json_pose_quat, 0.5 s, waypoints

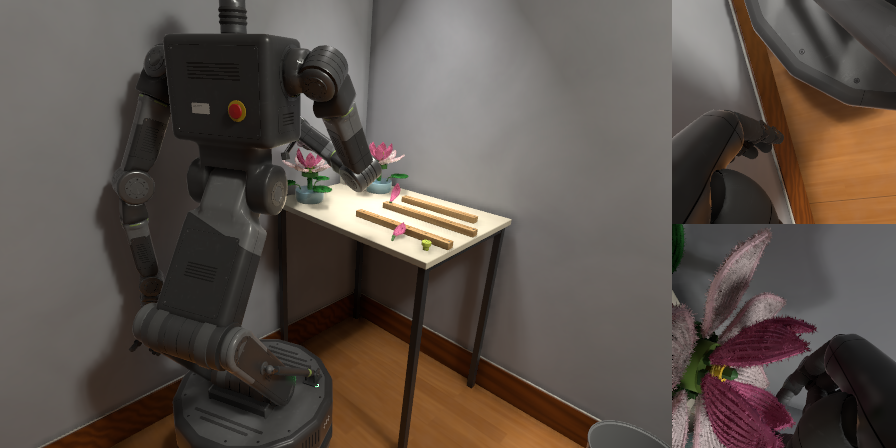R 500 -3 946, 70 -48 -53, 57 82 0, 13, tips 15 27 125, 15 65 125, 7 44 65, -10 42 58, -21 41 53. L -154 289 415, -67 10 -73, -74 -3 67, 96, tips 15 12 123, 21 -106 124, 4 -106 125, -13 -107 122, -28 -104 102. Base. Camera -910 -615 1256, 87 33 -36, 37 -93 3
{"right": {"position": [0.500, -0.003, 0.946], "rotation": [0.461, 0.261, 0.836, -0.145], "gripper": 0.013, "thumb": [0.015, 0.027, 0.125], "index": [0.015, 0.065, 0.125], "middle": [0.007, 0.044, 0.065], "ring": [-0.010, 0.042, 0.058], "little": [-0.021, 0.041, 0.053]}, "left": {"position": [-0.154, 0.289, 0.415], "rotation": [0.219, 0.656, -0.661, -0.291], "gripper": 0.096, "thumb": [0.015, 0.012, 0.123], "index": [0.021, -0.106, 0.124], "middle": [0.004, -0.106, 0.125], "ring": [-0.013, -0.107, 0.122], "little": [-0.028, -0.104, 0.102]}, "base": [0.000, 0.000, 0.000]}

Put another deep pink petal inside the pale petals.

{"right": {"gripper": 0.014, "thumb": [0.014, 0.025, 0.125], "index": [0.015, 0.068, 0.125], "middle": [0.007, 0.044, 0.066], "ring": [-0.011, 0.043, 0.057], "little": [-0.021, 0.040, 0.053]}, "left": {"rotation": [0.218, 0.656, -0.661, -0.291]}}
